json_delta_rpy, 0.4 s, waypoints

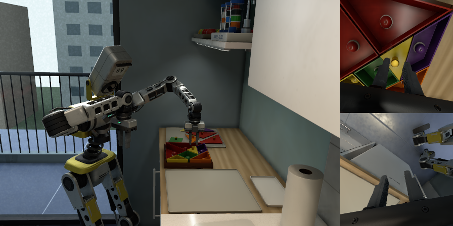R 321 -161 222, -1 0 -100, -99 13 1, 31. L 437 315 97, 0 0 -100, 86 52 0, 26. Base. Camera 1060 -1064 697, -48 84 -27, 87 50 2

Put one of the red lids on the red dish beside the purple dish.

{"right": {"position": {"x": -0.1, "y": 0.4, "z": 0.0}}, "left": {"position": {"x": -43.3, "y": 153.5, "z": 18.2}, "rotation": {"roll": 0.2, "pitch": -0.1, "yaw": -0.4}, "grip": 0.26}}
